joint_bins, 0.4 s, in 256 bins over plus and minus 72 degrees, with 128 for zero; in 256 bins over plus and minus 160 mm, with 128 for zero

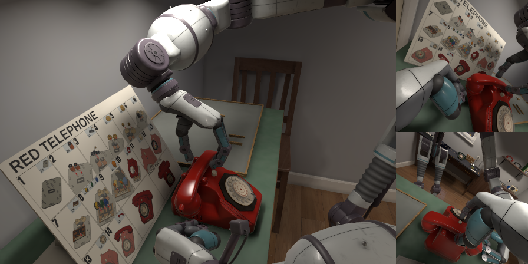R joints 97 23 -95 66 125 -85 -103, 710 -31 143, -4 4 -100, -77 63 6, 46, tips 21 25 153, 30 91 154, 6 90 154. L joints 61 24 -41 50 113 -71 -14, 773 86 46, -52 -74 -41, -84 54 9, 0, tips 29 -53 100, 26 -59 153, 8 -54 93. Torso joints 523. Base. Camera 924 523 503, -31 -84 -44, -94 34 1

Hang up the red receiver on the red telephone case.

129 129 128 129 128 127 129 99 128 128 128 128 128 128 128 128 128 128 128 128 128 128 128 128 0 128 128 128 128 128 128 128 128 128 128 128 128 128
